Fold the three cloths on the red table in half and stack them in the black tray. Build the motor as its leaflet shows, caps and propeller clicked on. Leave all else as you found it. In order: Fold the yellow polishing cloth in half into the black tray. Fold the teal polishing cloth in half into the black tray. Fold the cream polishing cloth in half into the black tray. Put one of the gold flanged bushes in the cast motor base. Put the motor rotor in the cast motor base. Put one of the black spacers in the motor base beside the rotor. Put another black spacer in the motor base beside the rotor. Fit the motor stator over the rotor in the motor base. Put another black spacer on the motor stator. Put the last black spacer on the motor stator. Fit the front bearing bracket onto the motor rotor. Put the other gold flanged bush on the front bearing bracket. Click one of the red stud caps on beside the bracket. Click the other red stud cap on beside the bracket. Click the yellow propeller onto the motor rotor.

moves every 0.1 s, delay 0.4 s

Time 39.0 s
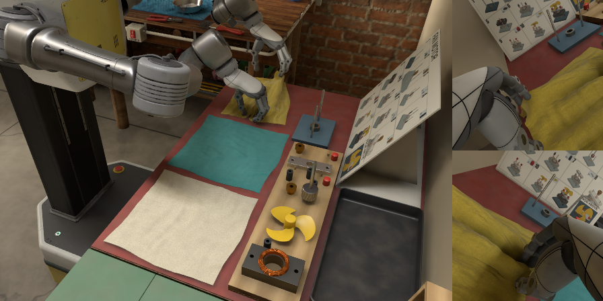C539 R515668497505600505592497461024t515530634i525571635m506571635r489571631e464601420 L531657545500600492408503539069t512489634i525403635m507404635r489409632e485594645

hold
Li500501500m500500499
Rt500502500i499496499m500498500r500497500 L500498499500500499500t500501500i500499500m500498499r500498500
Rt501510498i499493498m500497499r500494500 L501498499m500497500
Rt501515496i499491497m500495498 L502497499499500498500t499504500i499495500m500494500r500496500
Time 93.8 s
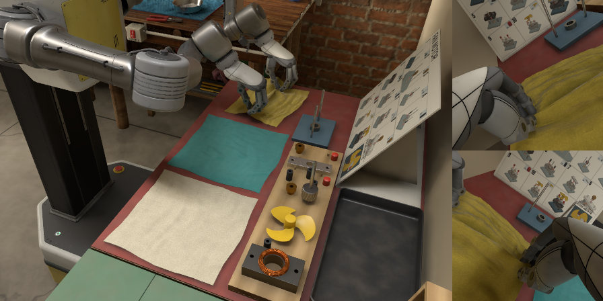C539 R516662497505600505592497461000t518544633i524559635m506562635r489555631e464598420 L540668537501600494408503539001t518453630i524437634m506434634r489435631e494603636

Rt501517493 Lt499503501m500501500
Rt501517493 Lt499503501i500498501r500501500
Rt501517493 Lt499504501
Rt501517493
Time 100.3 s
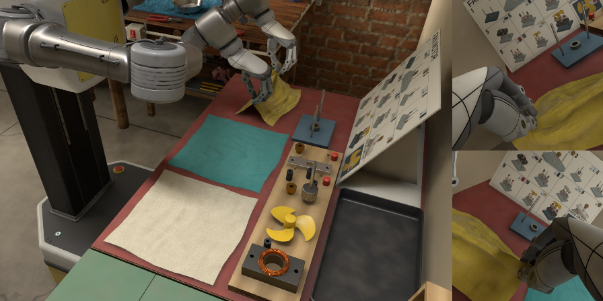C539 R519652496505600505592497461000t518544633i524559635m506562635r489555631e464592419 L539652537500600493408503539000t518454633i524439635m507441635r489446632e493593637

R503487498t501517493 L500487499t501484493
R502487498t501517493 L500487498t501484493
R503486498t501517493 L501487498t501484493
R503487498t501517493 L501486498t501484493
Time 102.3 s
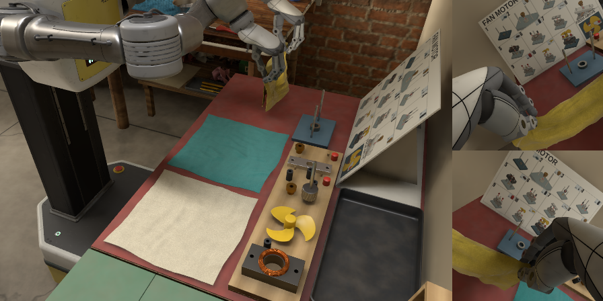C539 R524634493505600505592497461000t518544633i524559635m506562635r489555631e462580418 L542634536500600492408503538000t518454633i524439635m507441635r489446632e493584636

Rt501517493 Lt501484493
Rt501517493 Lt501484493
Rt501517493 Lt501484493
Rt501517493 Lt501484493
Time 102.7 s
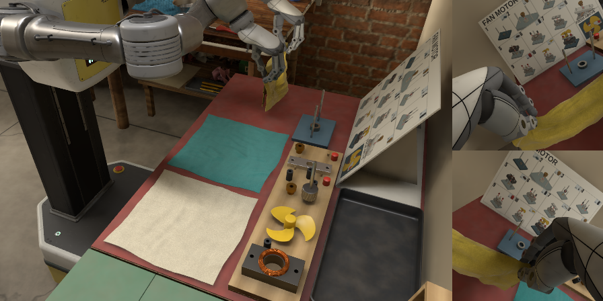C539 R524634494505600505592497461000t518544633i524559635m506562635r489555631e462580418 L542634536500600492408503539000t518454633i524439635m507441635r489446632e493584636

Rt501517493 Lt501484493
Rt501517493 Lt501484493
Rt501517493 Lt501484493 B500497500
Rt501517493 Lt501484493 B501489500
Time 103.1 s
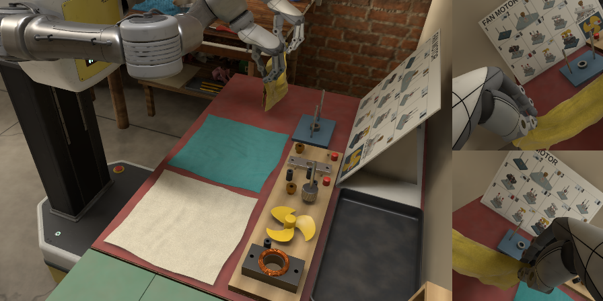C539 R524634494505600505592497461000t518544633i524559635m506562635r489555631e462580418 L542634536500600492408503539000t518454633i524439635m507441635r489446632e493584636

Rt501517493 L498498499t501484493 B502477500
Rt501517493 Lt501484493 B504464500
Rt501517493 Lt501484493 B505453499
Rt501517493 Lt501484493 B505444499
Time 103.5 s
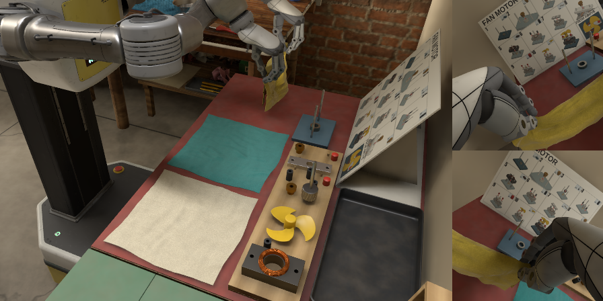C539 R524634493505600505592497461000t518544633i524559635m506562635r489555631e462580418 L542634535500600492408503538000t518454633i524439635m507441635r489446632e493584636

Rt501517493 Lt501484493 B506438499
Rt501517493 Lt501484493 B506434500
Rt501517493 Lt501484493 B507432500
Rt501517493 Lt501484493 B506433499
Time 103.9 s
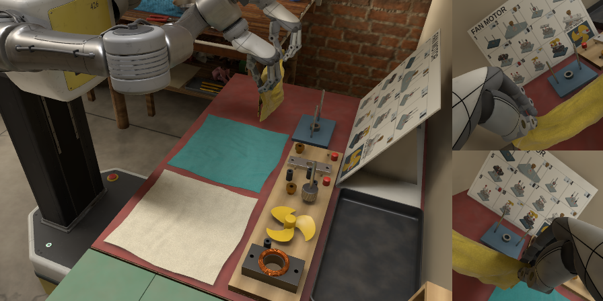C539 R520634477505600505592497461000t518544633i524559635m506562635r489555631e458580405 L537634520500600492408503539000t518454633i524439635m507441635r489446632e490584622

Rt501517493 Lt501484493 B506437499
Rt501517493 Lt501484493 B505444499
Rt501517493 Lt501484493 B505452499
Rt501517493 Lt501484493 B504463499
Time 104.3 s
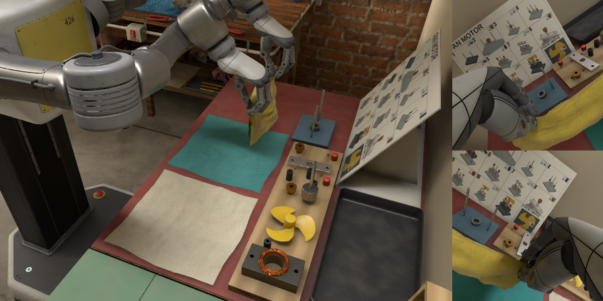C539 R511634451505600505592497461000t518544633i524559635m506562635r489555631e450580379 L529634493500600492408503539000t518454633i524439635m507441635r489446632e482584597

Rt501517493 Lt501484493 B502474500
R499499502500500500500t501517493 Lt501484493 B501487500
Rt501517493 Lt501484493
Rt501517493 Lt501484493
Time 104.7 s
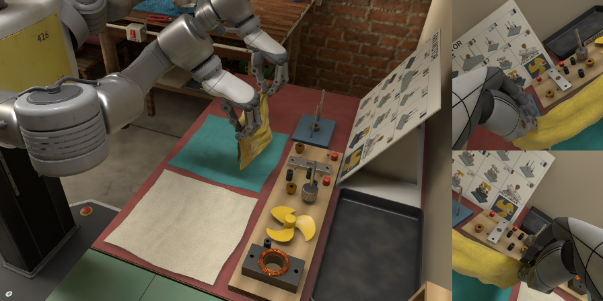C539 R505634429505600505592497461000t518544633i524559635m506562635r489555631e443580356 L522633471500600493408503539000t518454633i524439635m507441635r489446632e475584574

Rt501517493 Lt501484493
Rt501517493 Lt501484493
Rt501517493 Lt501484493
Rt501517493 Lt501484493
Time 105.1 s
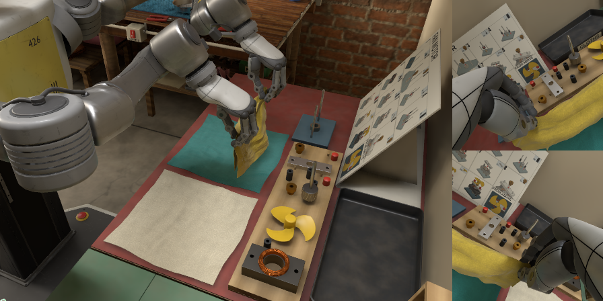C539 R503633424505600505592497461000t518544633i524559635m506562635r489555631e440580349 L521633467500600493408503539000t518454633i524439635m507441635r489446632e473584567

Rt501517493 Lt501484493
Rt501517493 Lt501484493
Rt501517493 Lt501484493
R499499499t501517493 Lt501484493
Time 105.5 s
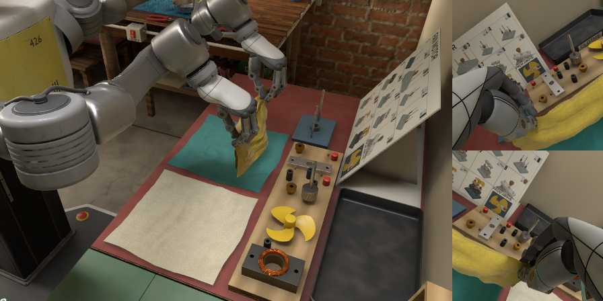C539 R503634425505600505592497461000t518544633i524559635m506562635r489555631e440580350 L521634467500600492408503539000t518454633i524439635m507441635r489446632e473584567

Rt501517493 Lt501484493
Rt501517493 Lt501484493
R498499500t501517493 Lt501484493
Rt501517493 Lt501484493
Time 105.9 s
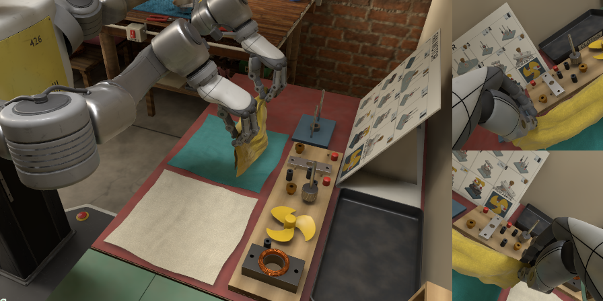C539 R503634425505600505592497461000t518544633i524559635m506562635r489555631e440580350 L521634467500600492408503539000t518454633i524439635m507441635r489446632e473584567

Rt501517493 Lt501484493
Rt501517493 Lt501484493
Rt501517493 Lt501484493
Rt501517493 Lt501484493
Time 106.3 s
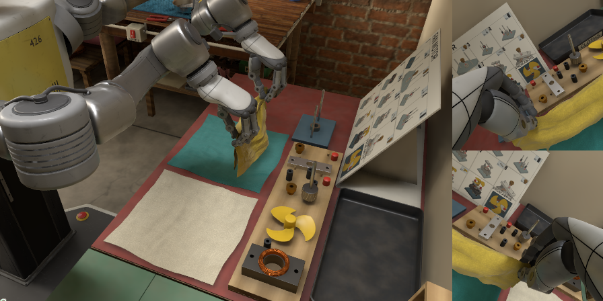C539 R503634425505600505592497461000t518544633i524559635m506562635r489555631e440580350 L521634467500600492408503539000t518454633i524439635m507441635r489446632e473584567

R498497497t501517493 L498497498t501484493
R497494495t501517493 L497494495t501484493
R496490492t501517493 L496490491t501484493
R495487489t501517493 L495486488t501484493
R495483485t501517493 L494483486t501484493
R494481482501500499500t501517493 L494481483499500500500t501484493
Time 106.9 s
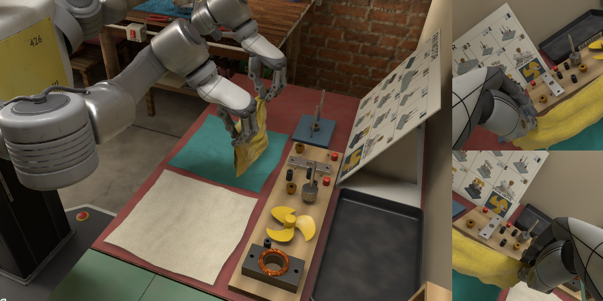C539 R503633424505600505592497461000t518544633i524559635m506562635r489555631e440580349 L521633466500600492408503539000t518454633i524439635m507441635r489446632e473584567

R495478479t501517493 L495477480t501484493
R495476477t501517493 L495475477499500499500t501484493
R497474474500500499500t501517493 L496474474499500499500t501484493
R498473472t501517493e481486481 L498474472t501484493
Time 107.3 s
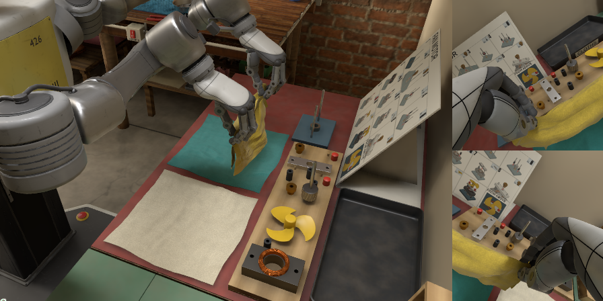C539 R502629420505600505592497461000t518544633i524559635m506562635r489555631e438577346 L520629462500600492408503539000t518454633i524439635m507441635r489446632e475583564

R500474470501500499500t501517493e480487481 L500474470499500500500t501484493
R501475470t501517493 L501475470t501484493
R503479470500500499500t501517493 L502478471499500499500t501484493
R504483471500500499500t501517493 L504482471t501484493
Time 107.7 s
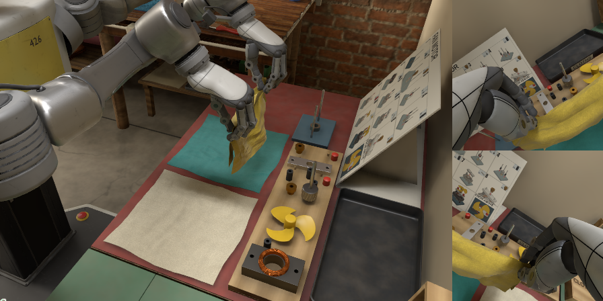C539 R500618409507600506592496461000t518544633i524559635m506562635r489555631e431573338 L518618452500600491408504539000t518454633i524439635m507441635r489446632e481581556

R506486471500500498500t501517493 L506487472499500499500t501484493
R508490472t501517493 L508490472498500499500t501484493
R512492470500500498500t501517493 L511492471498500498500t501484493e510499470
R516493468500500498500t501517493 L516493469t501484493e510499468
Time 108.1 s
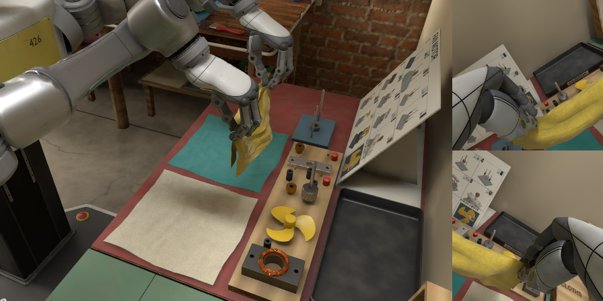C539 R502609397508599507592496461000t518544633i524559635m506562635r489555631e423568331 L519609440500599490408504539000t518454633i524439635m507441635r489446632e487578544

R520494466499500498500t501517493 L520494466499500498500t501484493e510500464
R524494465499500498500t501517493 L524494465499500498500t501484493
R527495465499500498500t501517493 L527494466499500497500t501484493
R528495466499500498500t501517493 L529495467t501484493
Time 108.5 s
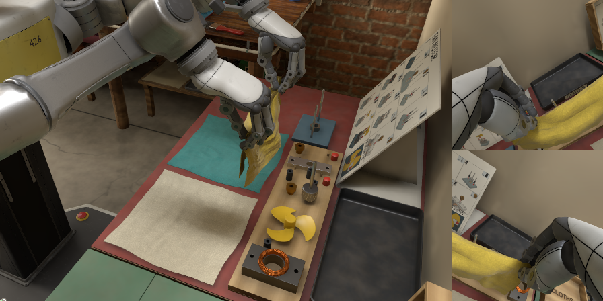C539 R507605385510599507592494461000t518544633i524559635m506562635r489555631e418568326 L524605428502599488408506539000t518454633i524439635m507441635r489446632e492577533

R529496469499500497500t501517494e506504504 L530496469499500497500t501484493
R529496472t501517494 L530496471t501484493
R528496477499500497500t501516494 L528497476498499497500t501484493
R527498481t501516493 L527499481498499497500t501484493
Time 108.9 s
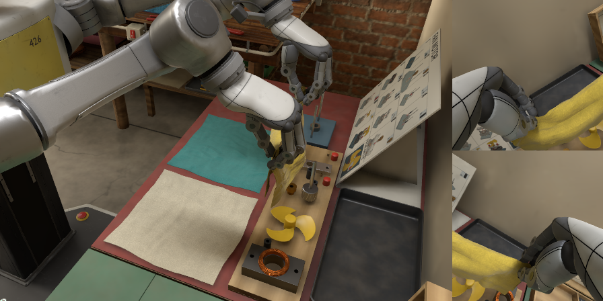C539 R517603371511599506592492462000t518544633i524559635m506562635r489555631e416570324 L535603413504599488408508539000t518454633i524439635m507441635r489446632e495577518

R525505486499501497500t501516493m500492496 L525504486498500497500t501484493e500504481
R523512490499501497500t501516493 L524512490498500496500t501484493e501508485
R521525493498500496500t501517493 L521524492498500496500t501484493
R519535494498500496500t501517493m499492497 L518535493498500496500t501484493
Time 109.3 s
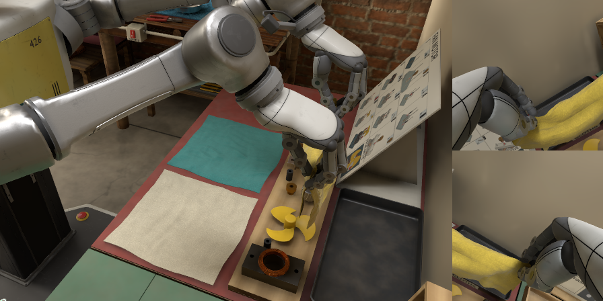C539 R530602359514599506592489462000t518545633i524560635m506563636r489555631e419571326 L547602402506599487408511538000t518454633i524439635m507441635r489446632e497578504

R513540495499500497500t501517493 L513539495t501484493
R507536498499500497500t501517494e504522500 L508537498499500498500t501484493
R502531500t501517493 L503532500499500498500t501484493
R500528500t501517493 L500529501t501484493
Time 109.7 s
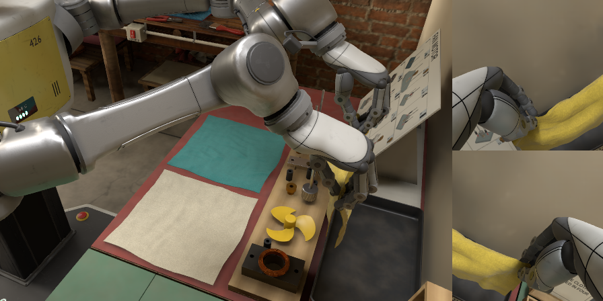C539 R540609354517598504591485462000t518545633i524560635m507562636r489555631e424576329 L557609397510598485409515538000t518454633i524439635m507441635r489446632e497581497

R500526500500500499500t501517493 L500525500499500499500t501484493
R500523500t501517493 L500523500t501484493
R499520500500500499500t501517493 L500520500t501484493e500512497
R499515501t501517493 L499515500500500499500t501484493e500507497
